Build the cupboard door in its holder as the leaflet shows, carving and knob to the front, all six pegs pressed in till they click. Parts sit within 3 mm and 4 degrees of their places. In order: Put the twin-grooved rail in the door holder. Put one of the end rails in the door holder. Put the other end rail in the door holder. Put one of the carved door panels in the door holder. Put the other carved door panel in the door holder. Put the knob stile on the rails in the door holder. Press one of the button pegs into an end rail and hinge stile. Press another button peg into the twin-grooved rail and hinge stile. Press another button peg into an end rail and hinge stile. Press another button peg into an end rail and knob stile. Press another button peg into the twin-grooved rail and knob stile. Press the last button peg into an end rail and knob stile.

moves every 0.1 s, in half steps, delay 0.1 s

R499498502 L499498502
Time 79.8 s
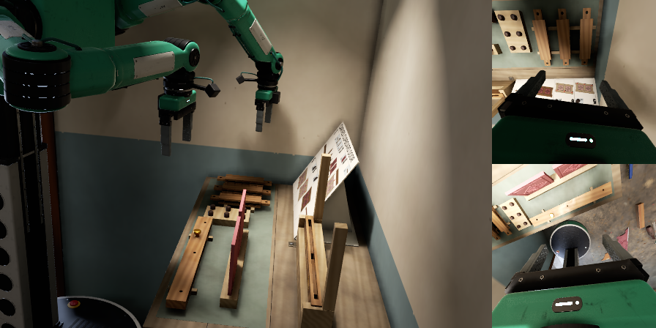C521 R465600530499600500472500404110e417544451 L524619654499600500528500596110e474504601

B501497501
B504490503
B507481507
B510471510
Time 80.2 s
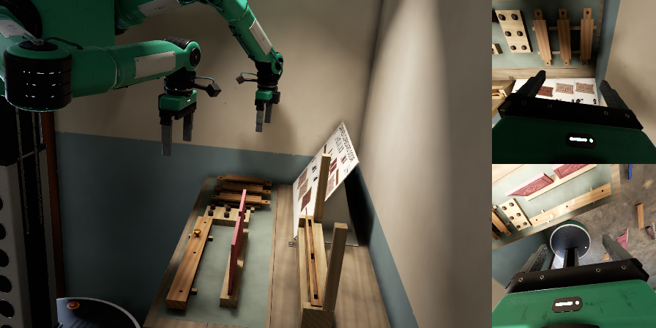C521 R466599528499600500472499404110e418544449 L524619653499600500527500596110e475504599

B514462512
B517455515
B519450517
B521445519
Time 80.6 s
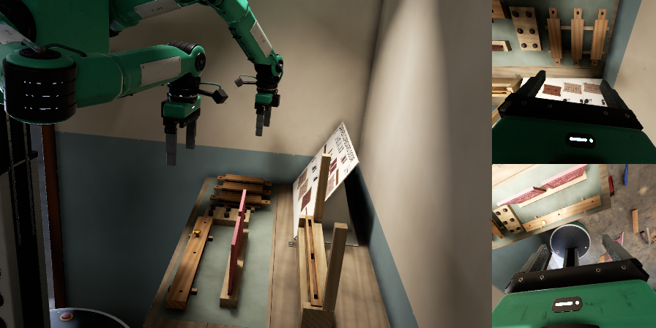C521 R470600513499600500476500403110e425544434 L523619640499600500523500597110e476504586

B523440520
L498498498 B523439520
B524438521
B523440520
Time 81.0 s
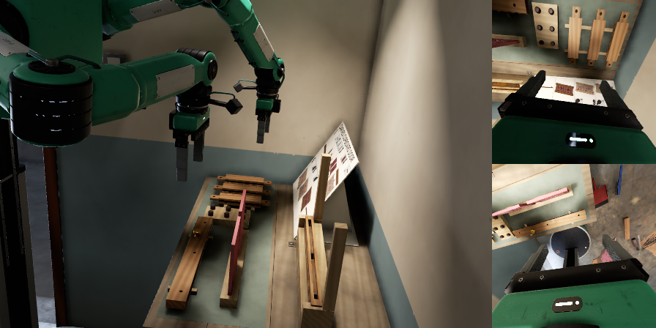C521 R478600492499600500483500402110e437544411 L522619621499600500517500598110e479504566

B522443519
B520448518
L497500506 B518453516
B515460514
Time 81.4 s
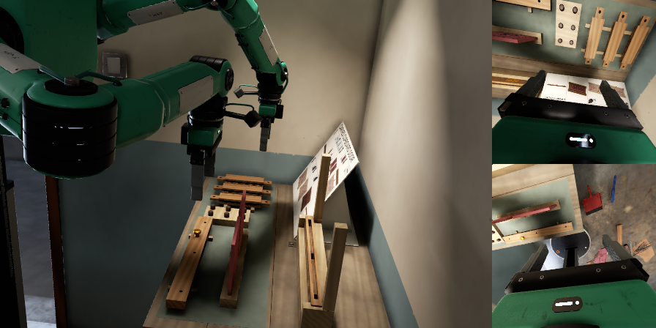C521 R487600472499600500488500401110e451544389 L523618604499600501512499599110e483504546

B512467511
B508476508
B505487504
hold
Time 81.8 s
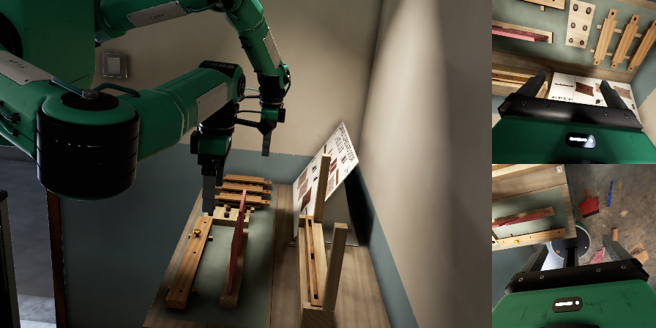C521 R491600462499600500491500400110e459544376 L524618595499600501509499600110e486504534

hold
hold
hold
R498500494
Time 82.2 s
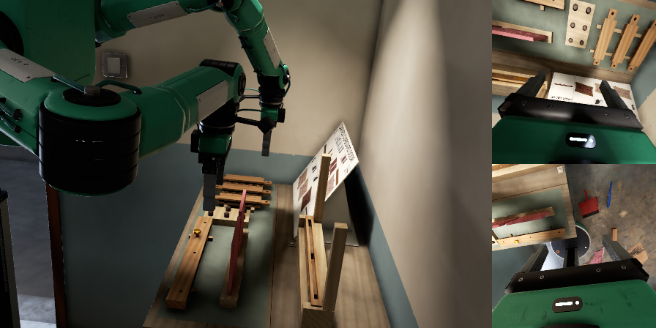C521 R491599463499600500492500400110e460544375 L524619596499600500508500600110e486504534

hold
hold
hold
hold
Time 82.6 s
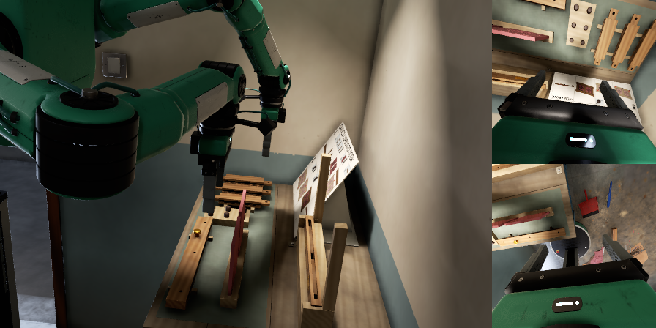C521 R491600462499600500491500400110e460544375 L524619595499600501509500600110e486504533

E512497
E536490
E559482
E567480
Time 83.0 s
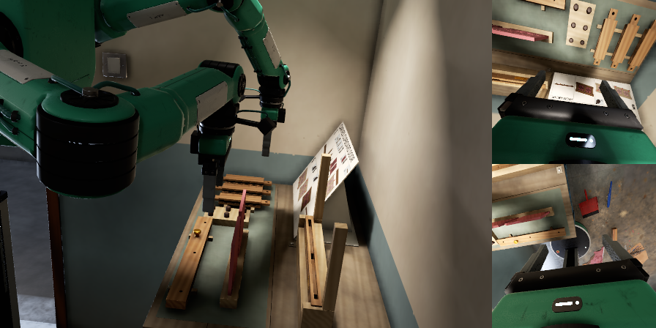C521 R491600462499600500491500400110e460544375 L524619595499600500509500600110e486504533

E553484
hold
hold
hold
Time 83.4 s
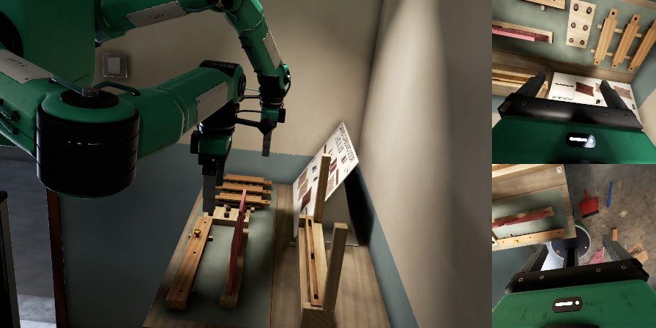C521 R491600462499600500491500400110e460544375 L524619595499600500509500600110e486504533

hold
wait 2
R498496499 L498498501500502500460
R498494493 L499498504502506501460
R497490482 L499500510506514502469
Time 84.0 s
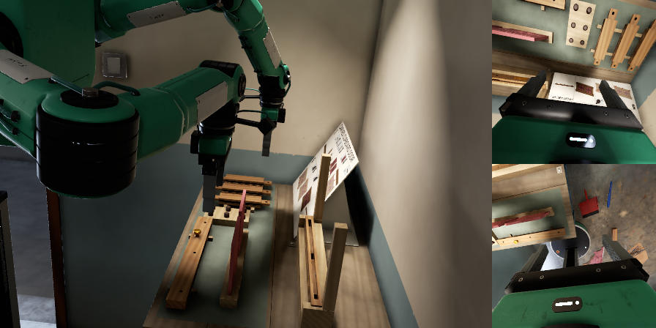C521 R491599462499600500491500400110e460544375 L524619595499600500509500600097e486504533

R494486467 L500500515509522505500
R493484444 L502498523514538508500
R490484423 L506498531520552512500
R488490406 L511498536523566515500
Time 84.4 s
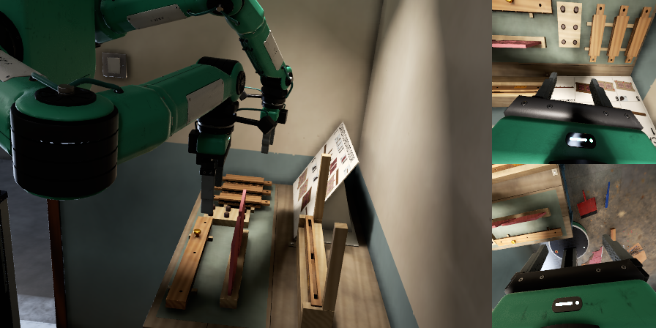C521 R491597454499600500491500400110e454543369 L525619599496600508528493596066e486506532

R489496397 L516496542524576519500e505528491
R489504404 L521494543525580521500e504526493
R489512418 L526494542525582523500e504528493
R492514440 L531492539523582529500e504530493
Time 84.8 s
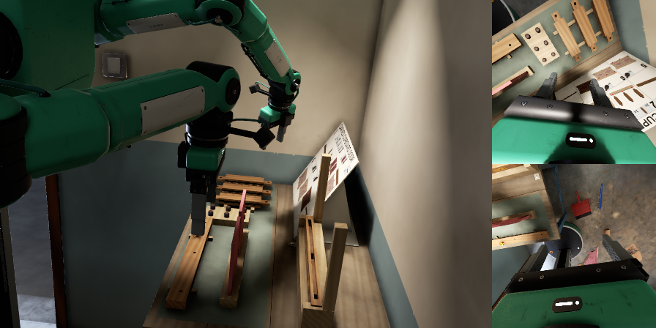C521 R489596433499600500491500400110e436542356 L529618607493595529576486564066e487512530

R496512462 L538490537524584534500e507530498
R497508481 L541490538523582535500
R498504493 L541492540522580539500
R498500499 L542494545522578541500
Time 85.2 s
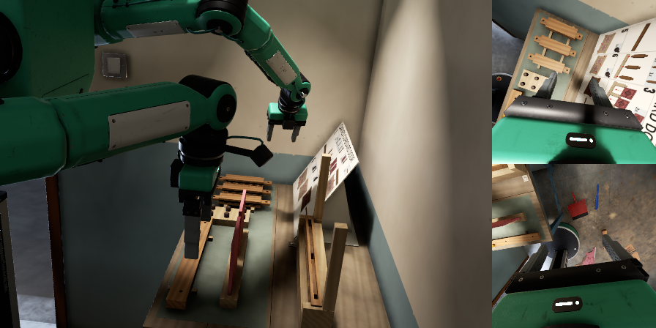C521 R488599422499600500491500400110e428542352 L537616615495587549600504504066e488517529

L540498550523576544500
L535502561529572545500
L530506572532568544500
L523514581536566543500
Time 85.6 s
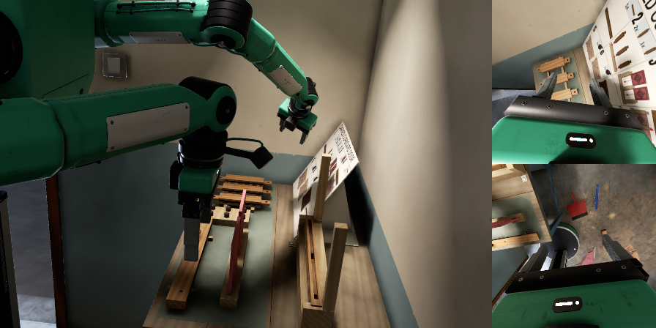C521 R488600422499600500491500400110e427542352 L546616626500575566578541453066e491525532

L518520586539564540500
L510528586539564538500
L502532583540562536500
L495536578540564536500
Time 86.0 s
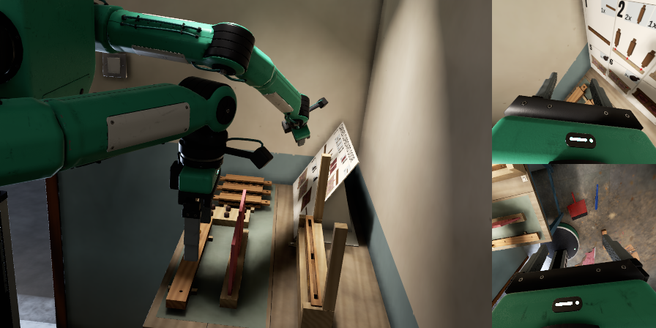C521 R488600422499600500491500400110e427542352 L551620644516556581531575442066e492542536

L492540566538566535500
L488542551536566535500
L484542537532566536500
L479544523529568539500e436648520
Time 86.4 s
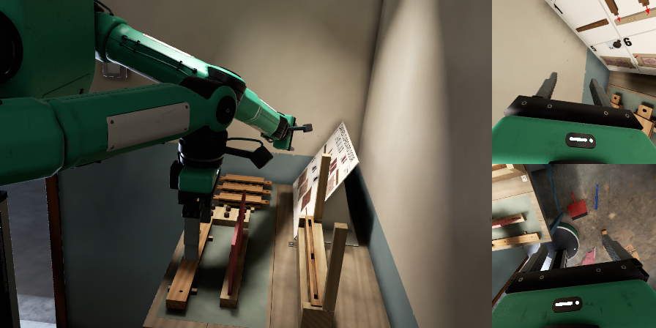C521 R488600422499600500491500400110e427542352 L551629658544541580481591464066e488568538

L478544513529568539500e428642530
L477544502528568541500e425626540
L474542495528568541500e425608548
L472542490528568541500e427592555
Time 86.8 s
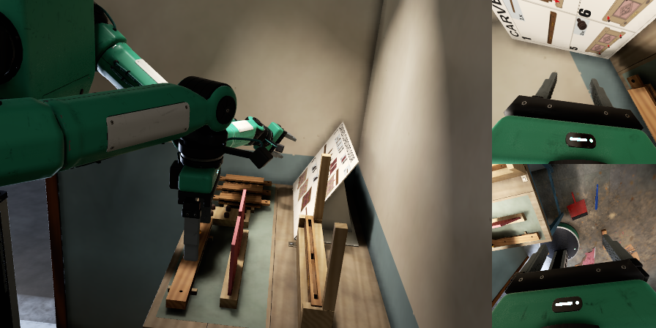C521 R488600422499600500491500400110e427542352 L547639661567544560443582504066e473597544

L470540488528570541500e431580562
L468540489531570539500e431570570
L464540494531570538500e433560577
L459540499532572536500e436550584
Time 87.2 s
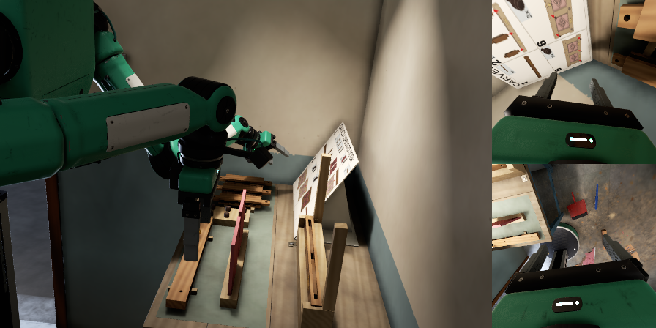C521 R488600422499600500491500400110e427542352 L540649658575557533435554553066e458615557

L453540506532572536500
L446540514532572534500
L441538519528570533500
L440534523523562529500
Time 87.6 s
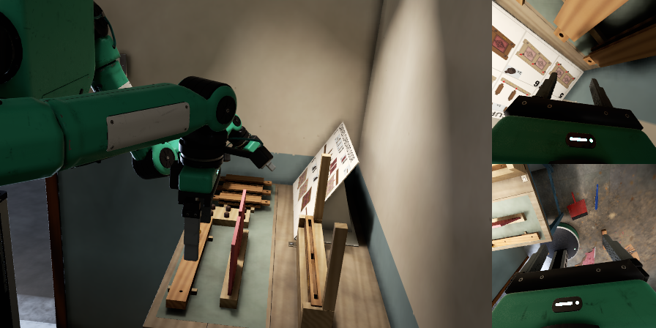C521 R488600422499600500491500400110e427542352 L530659659568573510465520591066e443625576

L446530525520552524500e462502570
L455522519514538518500
L470512512509526513500
L481506507507514506500
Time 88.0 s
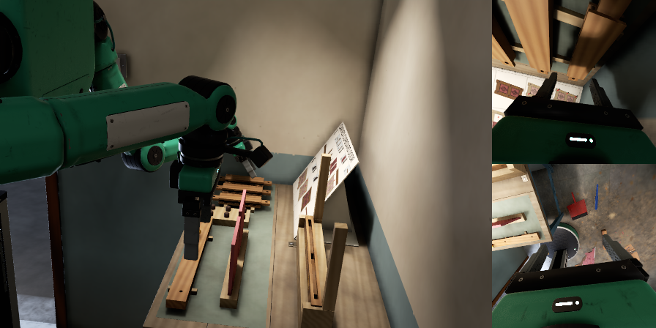C521 R488599422499600500491500400110e427542352 L519666664553585497502502600066e433627591

L490502506501506502500
hold
L498498499500500500500
hold
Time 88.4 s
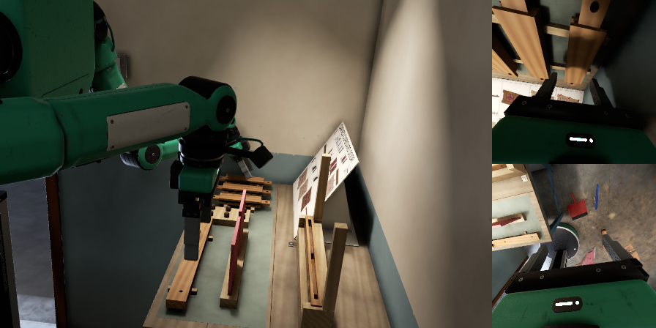C521 R488600422499600500491500400110e427542352 L516667665550586496509500600066e431626594

L498498499
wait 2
R496498499 L498496499
hold
R496496499
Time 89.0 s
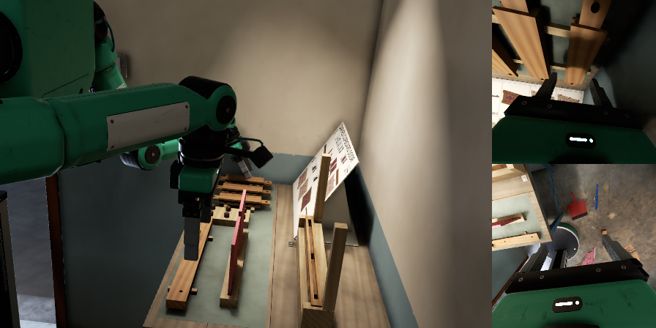C521 R488600422499600500491500400110e427542352 L516667665550586496509499600066e431627594

hold
hold
R498500501
hold
L498502501
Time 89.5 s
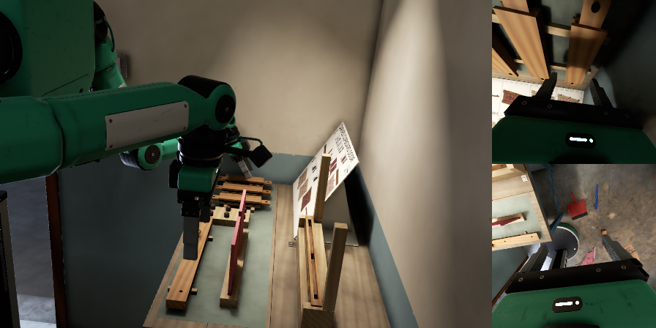C521 R487599422499600500491500400110e427542352 L516667665550586496509499600066e431627594

L499510504
L499522504499500502500
L499530504
L501532504
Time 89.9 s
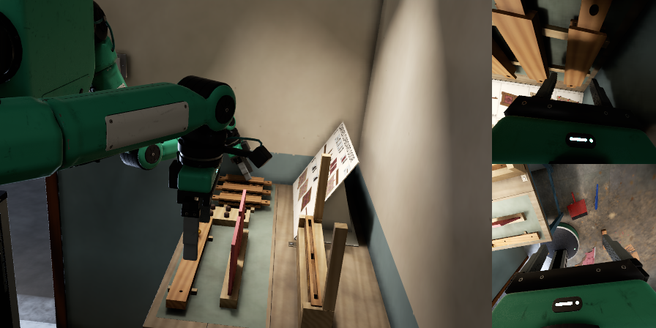C521 R487599422499600500491500400110e427542352 L516670665550587496509500600066e431626595

L499526502
L498514499
L498504499500500500460
L498500499500500500460
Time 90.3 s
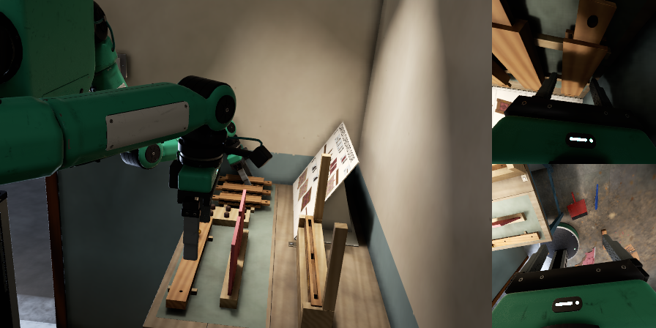C521 R487599422499600500491500400110e427542352 L517676666549587496509500600066e431626596

L498498499500500500460
L498498499500500500490
L498496499500500500490
L498494499500500500490
L498488499502502499500
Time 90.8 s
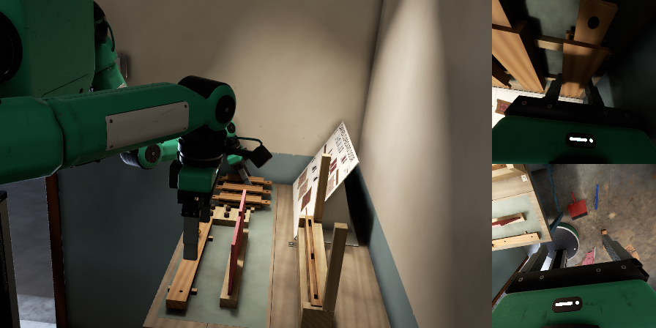C521 R487599422499600500491500400110e427542352 L516676666549587496509500600044e431626596

L499476496504506499500
L500460485507512498500
L501444473512520495500e492508483
L506432456519532491500
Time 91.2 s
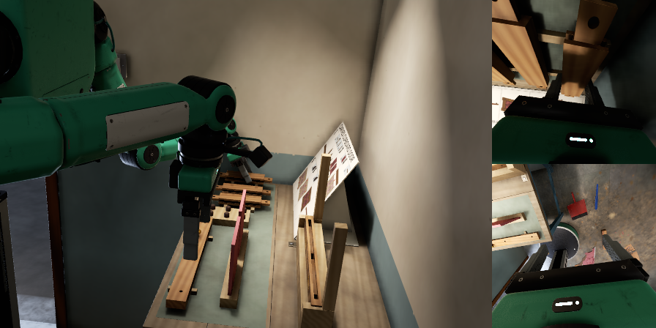C521 R487599422499600500491500400110e427542352 L517671664550587496514496599044e430627595

L509424436526542488500
L512424418532550488500
L514432402535556485500e459516474
L517440391540560484500e457516474
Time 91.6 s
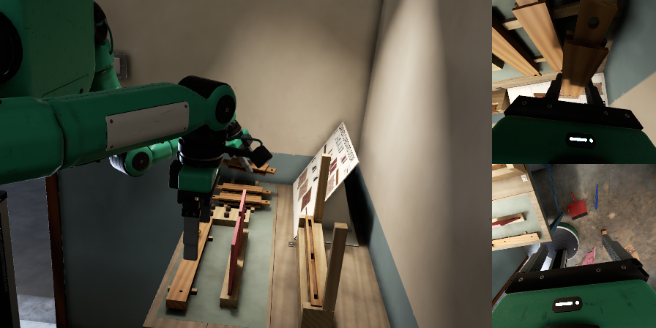C521 R487599422499600500491500400110e427542352 L519655651555583497542476588044e423630590

L520448383542560484500e456514480
L521456379544558485500e457512484
L521462377544558483500e458508488
L521466377544556483500e462506494
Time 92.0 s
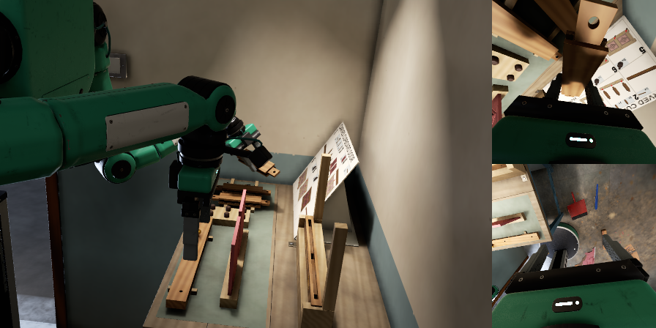C521 R487599422499600500491500400110e427542352 L523644625562578496569447549044e413634585

L522468375546554484500e471504498
L522472375548554482500e478502504
L522474375550554483500e487500509
L522478375550550483500e499498510
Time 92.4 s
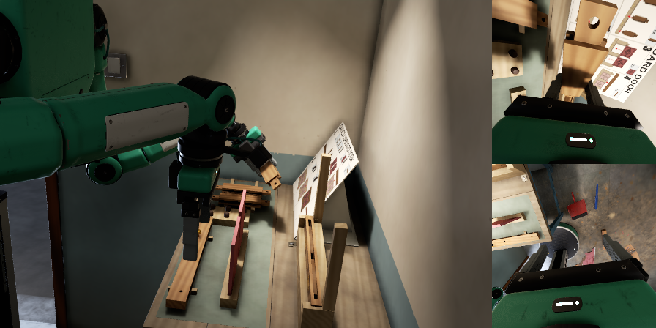C521 R487599422499600500491500400110e427542352 L529637597570571495571430494044e406634584

L524480374550548483500e512498509
L524482374552550483500e523496508
L526484374554548484500e534494505
L528486375555546482500e545494502
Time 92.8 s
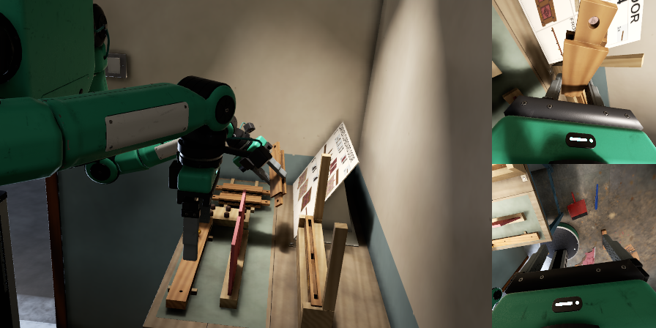C521 R487599422499600500491500400110e427542352 L534633569576564494550436442044e408634586

R498498501 L527490377557544482500e553494496
L529494377557542482500e561490490
L532498382554538484500e565488483
L533502393547534486500e565486476
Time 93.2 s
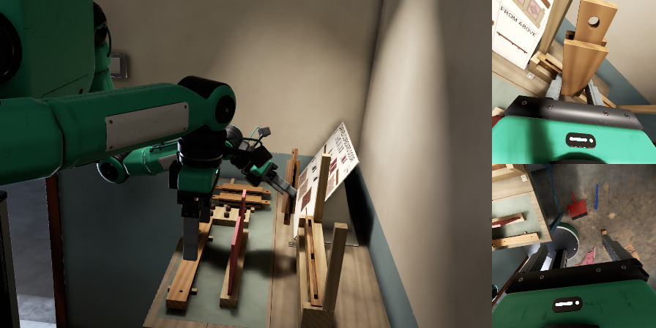C521 R487599422499600500491500400110e427542352 L541631540582557494517465408044e419632585

L533506410539528488500e559486473
L528506429529520491500
L521506452518512495500
L513504475509506496500
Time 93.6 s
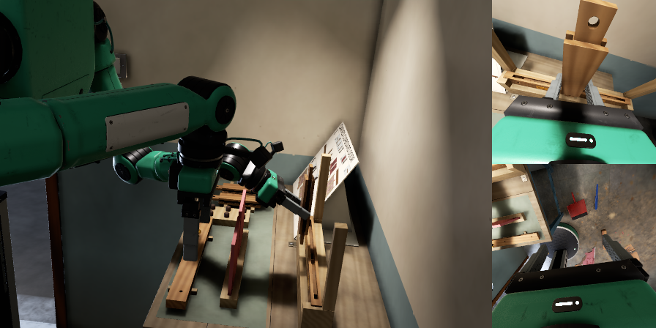C521 R487600422499600500491500400110e427542352 L548633519586551493494495400044e431630579

L505502489504504499500
L503500497
hold
L498498501
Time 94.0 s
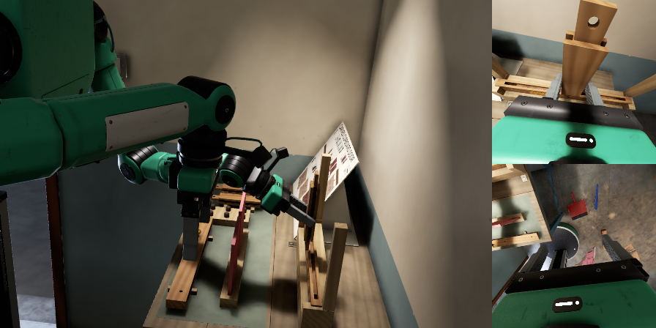C521 R487599422499600500491500400110e427542352 L550634515586551492491500400044e434629577

hold
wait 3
L496498505
hold
hold
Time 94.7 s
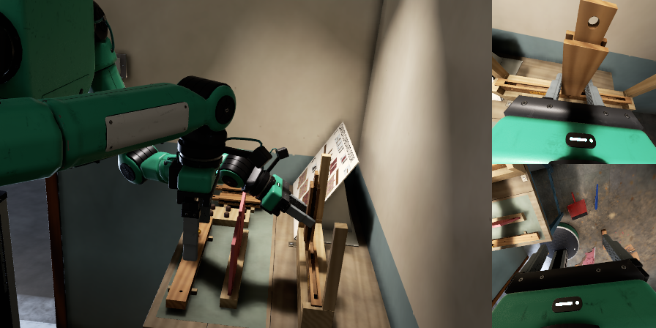C521 R487599422499600500491500400110e427542352 L550634515586551492491500400044e434629578

hold
L499498502
L502498501
L506498500499500498500
L510500501
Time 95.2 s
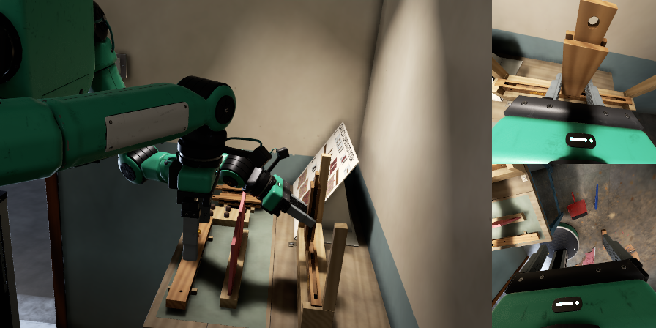C521 R487599422499600500491500400110e427542352 L550634515586550492491500400044e434629578

L512504501501498498500
L510508501
L506512500
L501518502
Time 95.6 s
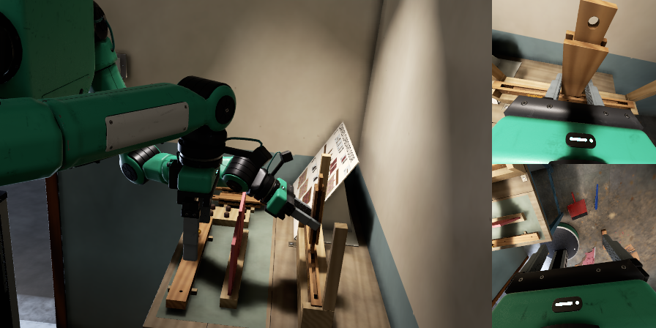C521 R487599422499600500491500400110e427542352 L553636515587549493492500400044e435628576

L497522503
L497526503
L498526501e492504492
L496522501
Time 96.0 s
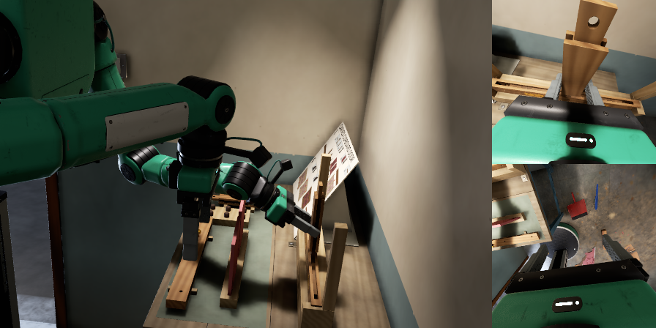C521 R487599422499600500491500400110e427542352 L553641515587549493492500400044e434629576

L498514501
L498506501
hold
hold
L498498501498500499516
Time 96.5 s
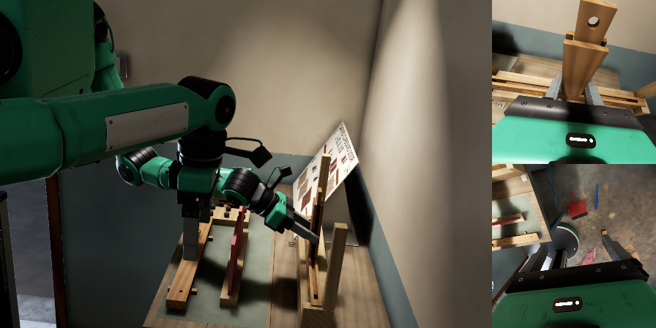C521 R487599422499600500491500400110e427542352 L553644515587549493492500400044e433629575

hold
hold
hold
hold
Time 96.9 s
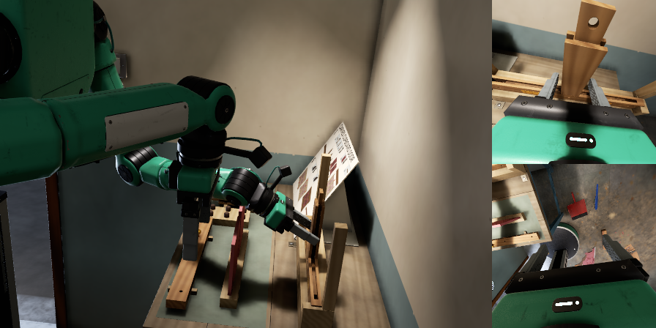C521 R487599422499600500491500400110e427542352 L553644515587549493492500400060e433629575

L497496503
L491494504
L482490505498500501500
L472484513493496502506
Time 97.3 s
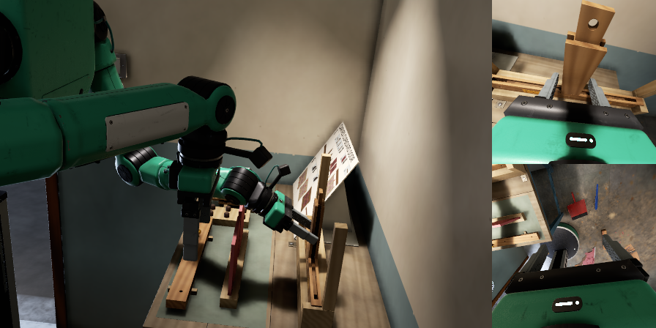C521 R487599422499600500491500400110e427542352 L552644515587549493492499400060e432630576

L458480524486490505500
L448476540475484508500
L439470558464476509500e436516507
L438468576453470512500e427516503
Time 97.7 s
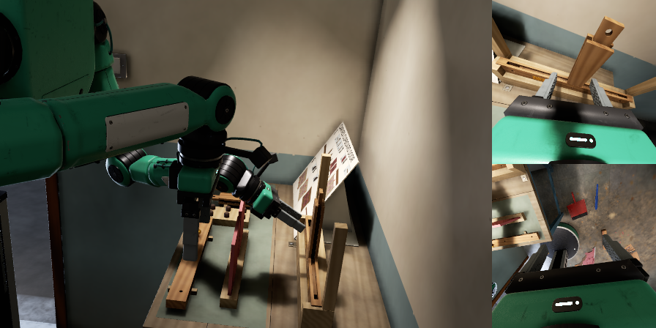C521 R487599422499600500491500400110e427542352 L543639521585552493502485401066e425632579

L440470591446464514500e427514503
L446474606442458515500e434510500
L456478616441456517500e443508497
L462482622441454517500e457504490
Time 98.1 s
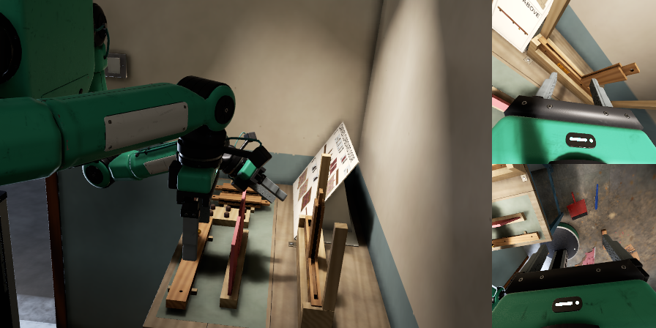C521 R487599422499600500491500400110e427542352 L530633542581559494532448420066e408635580

L468486626441452517500e469504485
L471490627441450517500e482502481
L473494628443448518500e498502479
L477498629445448518500e512500478
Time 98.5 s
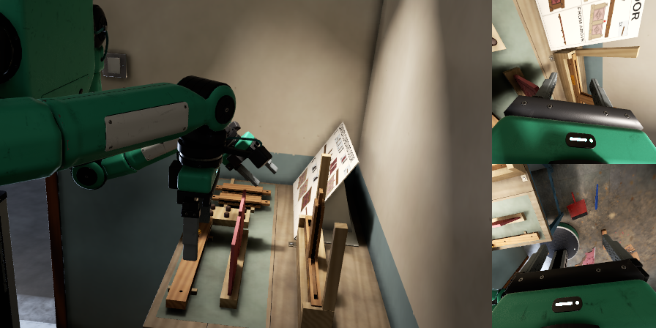C521 R487599422499600500491500400110e427542352 L523630569575566494561428466066e400636578

L479502629447446519500e526500480
L482510628448444517500e535500485
L484516626450444517500e544498489
L485524624452444518500e554496494
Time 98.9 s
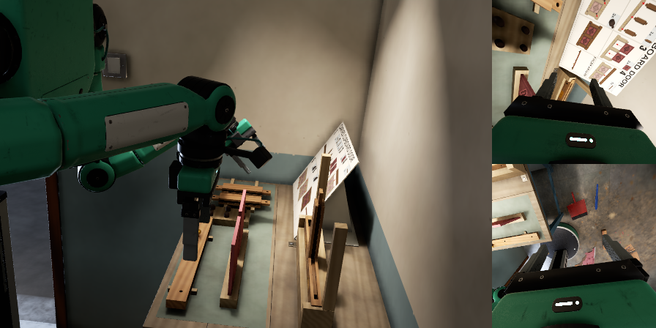C521 R487600422499600500491500400110e427542352 L519631597568574495572435524066e404636574

L486532620452442516500e556494499
L487544615454440516500e555492503
L489554609456440517500e557488505
L489568601458440516500e555488503
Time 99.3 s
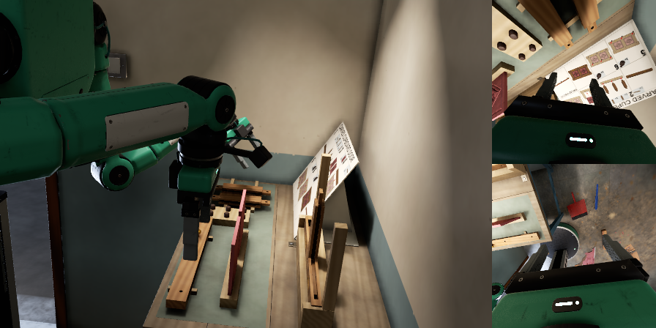C521 R487599422499600500491500400110e427542352 L516639623560580495557461572066e415634574

L491580587460442516500
L494584569467448516500
L495578550474456512500
L494568536481466509500
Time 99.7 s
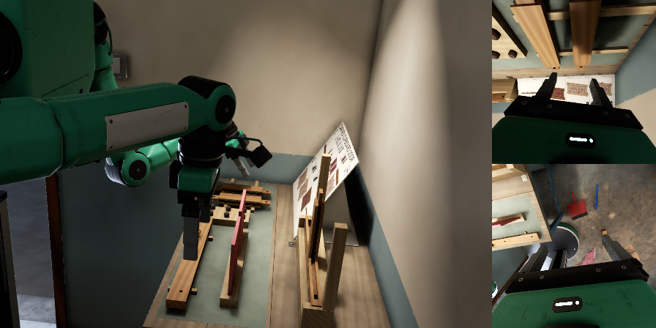C521 R487599422499600500491500400110e427542352 L515656641553585495524490597066e425632575

L496552522488478505500e519494497
L499532512493486502500
L501516504
L498506501
